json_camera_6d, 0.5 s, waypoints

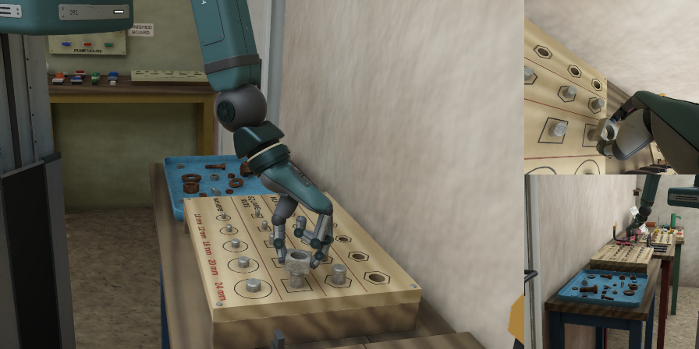R 56 122 781, -12 99 11, 95 15 -28, 19, tips 14 22 124, 15 69 125, 6 45 63. Base. Camera 486, 5 -95 -32
{"arm": {"position": [0.056, 0.122, 0.781], "rotation": [0.296, -0.070, 0.953, 0.947, 0.150, -0.284], "gripper": 0.019, "thumb": [0.014, 0.022, 0.124], "index": [0.015, 0.069, 0.125], "middle": [0.006, 0.045, 0.063]}, "base": [0.000, 0.000, 0.000]}

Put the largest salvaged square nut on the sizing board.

{"arm": {"position": [0.055, 0.141, 0.787], "rotation": [0.295, -0.070, 0.953, 0.948, 0.148, -0.282], "gripper": 0.004, "thumb": [0.014, 0.032, 0.122], "index": [0.016, 0.059, 0.123], "middle": [0.006, 0.045, 0.063]}, "base": [0.000, 0.000, 0.000]}
